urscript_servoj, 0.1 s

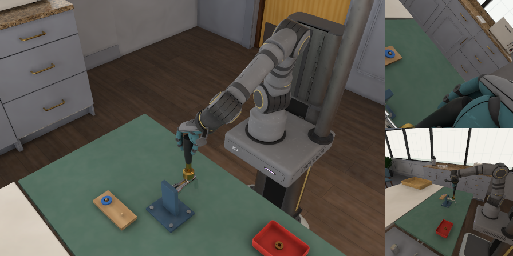R joints 113 -13 122 102 -27 75 101, 443 -10 220, 0 0 -100, 9 -100 0, 20, tips 14 22 104, 21 55 105, 6 55 105. Torso joints 502. Base. Camera 943 516 899, -54 -55 -64, -72 70 0
servoj([1.9794, -0.2272, 2.1210, 1.7752, -0.4649, 1.3162, 1.7675])
rq_move(191)
set_thumb([0.014, 0.022, 0.104])
set_index([0.021, 0.055, 0.105])
set_middle([0.006, 0.055, 0.105])
set_torso([0.502])
set_base([0.000, 0.000, 0.0000])

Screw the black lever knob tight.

servoj([2.1861, -0.5350, 2.1165, 1.4889, -0.1329, 1.6351, 1.9941])
rq_move(237)
set_thumb([0.016, 0.039, 0.099])
set_index([0.019, 0.048, 0.104])
set_middle([0.005, 0.048, 0.103])
set_base([0.000, 0.000, -0.0002])
